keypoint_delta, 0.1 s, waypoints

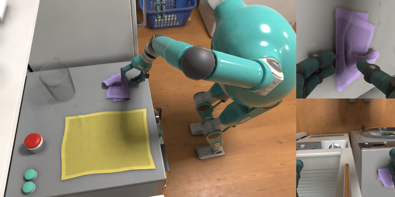R 36 625 915, 0 100 0, 14 0 -99, 126, tips 0 -75 146, 12 74 147, -12 74 147. L -93 829 665, -56 82 -10, -81 -57 -13, 32, tips 0 25 145, 12 -24 147, -12 -24 146. Camera 1725, -1 83 56, 100 1 0

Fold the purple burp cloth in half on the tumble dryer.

R500500500 L540453507490494498508506501t500506500i500494500m500494500
